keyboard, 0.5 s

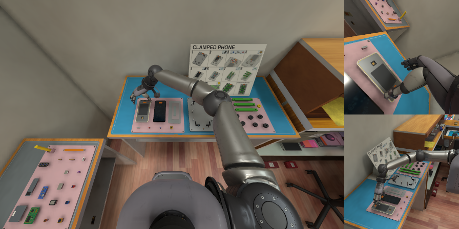R -167 518 396, 0 100 -1, -100 0 -10, 81, tips 13 -8 104, 18 87 105, 3 89 105, -11 89 102. Base. Head 0 59. Camera 602, 0 86 51, 100 0 0

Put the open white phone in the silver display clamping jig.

> a3 f37 w3
